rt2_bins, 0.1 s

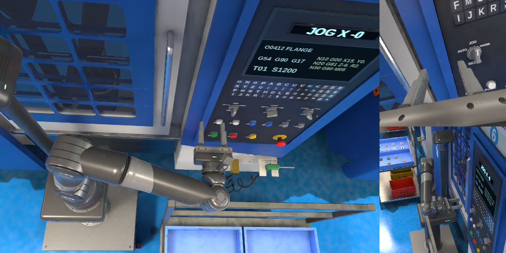R 523 120 1323, 0 100 1, 100 0 0, 56. Camera 352 -250 2181, 11 39 -91, 99 0 12

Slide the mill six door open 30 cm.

0 110 129 131 128 128 128 125
